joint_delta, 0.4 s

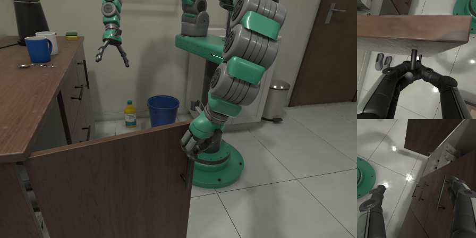R joints -8 13 20 28 14 7 -46, 605 -71 787, 19 55 -82, 94 14 32, 126, tips 0 -75 146, 12 74 147, -12 74 147. L joints 15 24 22 10 5 25 -61, 602 602 702, 15 -33 -93, -99 2 -17, 0, tips 0 9 143, 12 2 142, -12 7 139. Camera 909 1008 1088, -47 -74 -48, -86 51 5

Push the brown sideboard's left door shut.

R499500500500500500500500 L477472514550488467678500t500474485i500512493m500505497
